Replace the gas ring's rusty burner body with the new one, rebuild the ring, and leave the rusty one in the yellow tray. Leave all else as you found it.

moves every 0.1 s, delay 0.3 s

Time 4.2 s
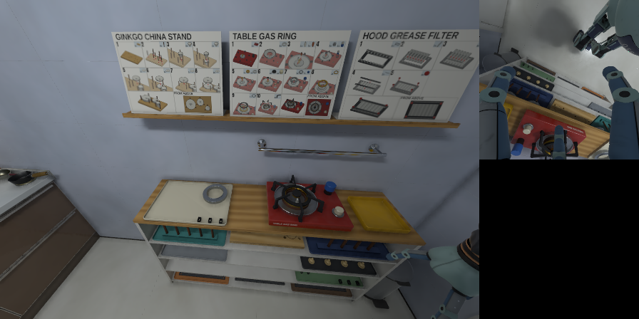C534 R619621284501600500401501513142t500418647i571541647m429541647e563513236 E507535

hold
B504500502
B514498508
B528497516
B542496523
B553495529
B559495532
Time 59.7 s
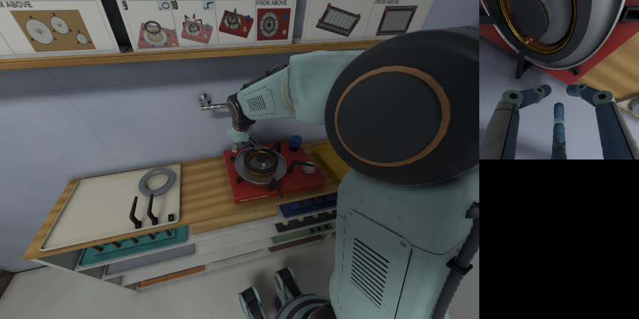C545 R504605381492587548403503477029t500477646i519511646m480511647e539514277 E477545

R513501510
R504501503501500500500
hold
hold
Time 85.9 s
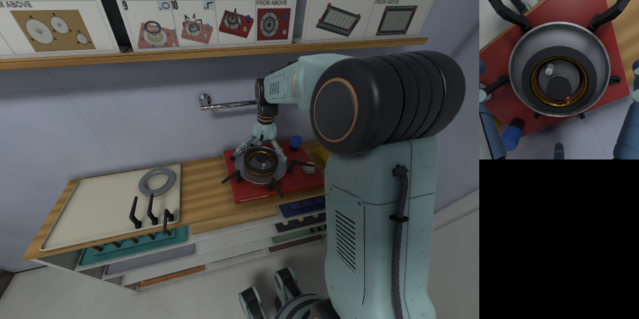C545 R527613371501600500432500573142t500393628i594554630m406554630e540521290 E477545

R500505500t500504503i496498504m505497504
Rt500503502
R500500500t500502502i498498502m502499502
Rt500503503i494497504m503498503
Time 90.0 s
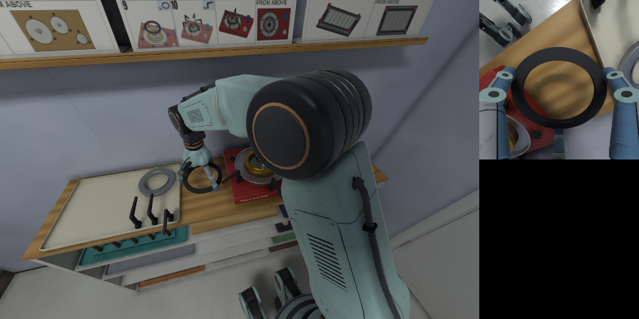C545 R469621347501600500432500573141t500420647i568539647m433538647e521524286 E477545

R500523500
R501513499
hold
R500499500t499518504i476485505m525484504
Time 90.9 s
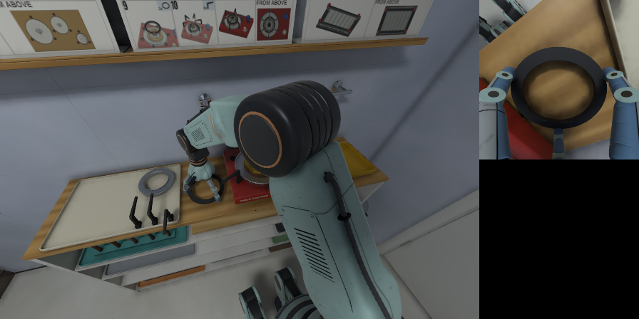C545 R469637347501600500432500573141t500420647i569539647m433537647e517529291 E477545

R500505500t498518504
R500505500t498519505
R500505500t498519505
R500504500t498519505m524484504
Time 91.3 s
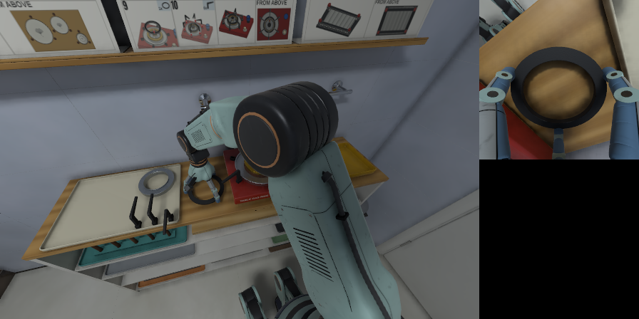C545 R469638347500600500432500573141t500420647i569539647m433537647e517529291 E477545

R500503500t498519504
R500503500t498519504
R500499500t498518504
Rt498518504
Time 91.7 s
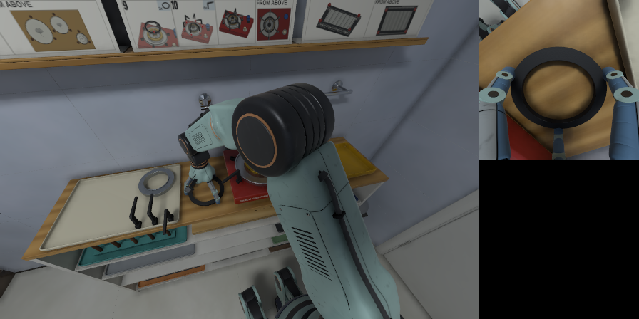C545 R469641347500600500432500573141t500420647i569539647m433537647e517530292 E477545

Rt498519505
Rt498519505
Rt498519505
Rt498519505
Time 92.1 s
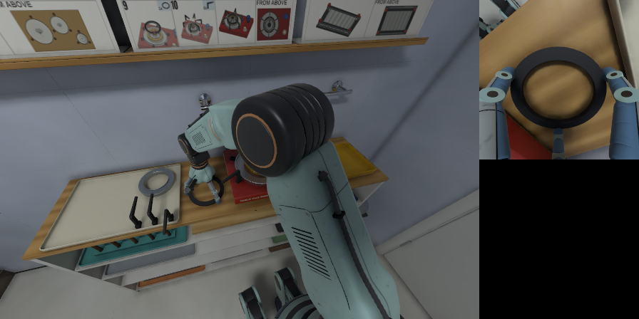C545 R469641347500600501432499573141t500420647i568539647m433537647e517530292 E477545

R501500500t499511503i486491504m515491503
Rt500502501i498499501m502498501
Rt500498500i501501500m498501500
Rt500496499i503502500m497502501
Rt500493496i507504497m492505497
Rt500493496i507504496m491506495
Rt500496497
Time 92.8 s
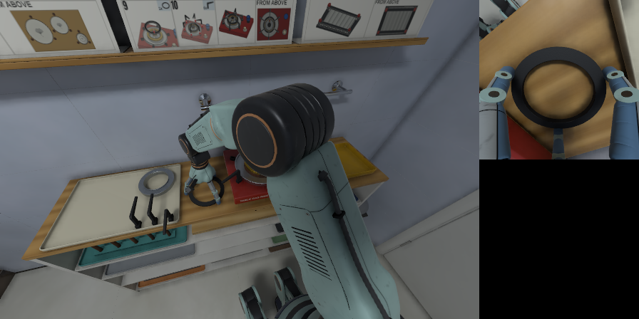C545 R469641347500600501432500573142t500417647i570540646m431538647e517530292 E477545

Rt500499499i502501498m498503498
hold
hold
hold
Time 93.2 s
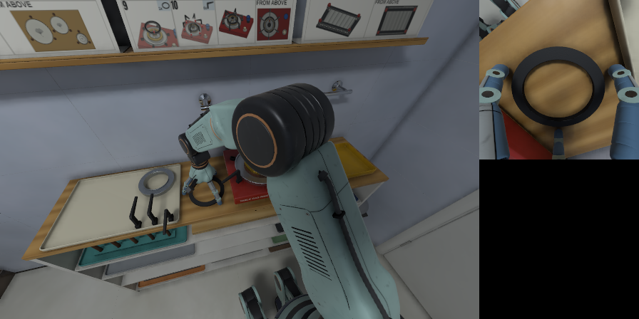C545 R469641347500600500432500573142t500411643i577544643m422544643e517530292 E477545

hold
R500495500
R500484500
R499473500
R499467500
R500465500
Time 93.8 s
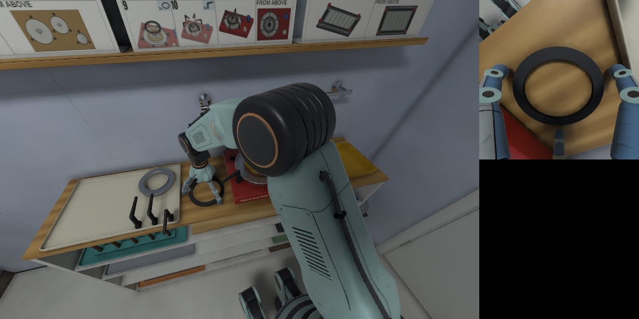C545 R469639347500600500432500573142t500411643i577544642m423545643e517530292 E477545

R500465500
R500465500
R500465500
R507468503
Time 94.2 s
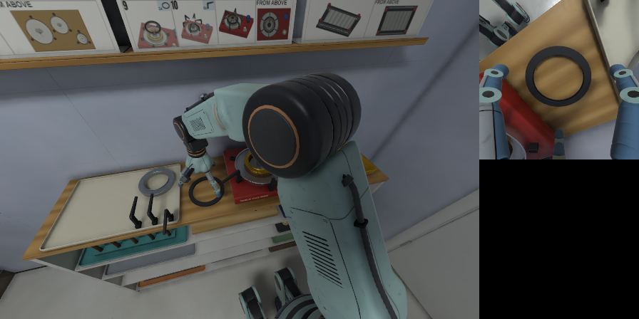C545 R469625347500600501432499573142t500411643i577544642m423545643e520525288 E477545

R524477511
R539487517
R547495520
R550499521
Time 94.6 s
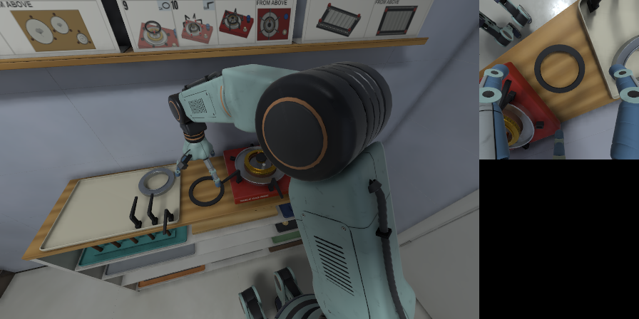C545 R471610348500600501432499573142t500411643i577544642m423545643e524522284 E477545

R550500521
R550500521500500499500
R550500521
R550501521
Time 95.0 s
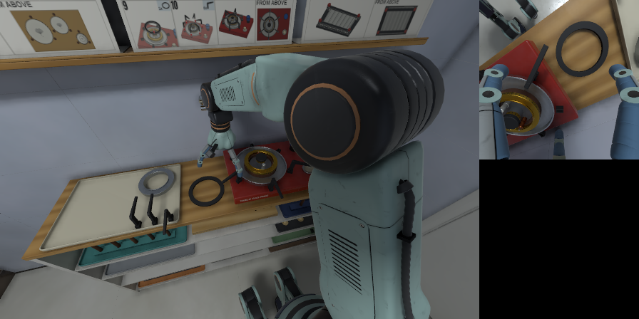C545 R492608356499600500432499573142t500411643i577544642m423545643e531519284 E477545

R549504520
R545507518500500499500
R535508515
R522507510
